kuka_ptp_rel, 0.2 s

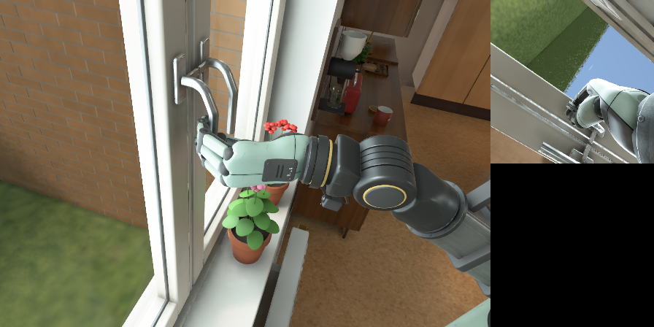R joints -61 120 59 59 -16 -31 -77, 429 557 1433, 96 28 0, -28 96 -1, 0, tips 15 51 120, 22 55 125, 4 44 123, -12 49 119. Torso joints 679. Camera 78 705 1692, 67 -41 -62, -45 -89 10

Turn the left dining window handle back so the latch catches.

PTP_REL {A1 0.25, A2 -0.05, A3 -0.7, A4 -0.8, A5 0.93, A6 0.40, A7 -0.96}
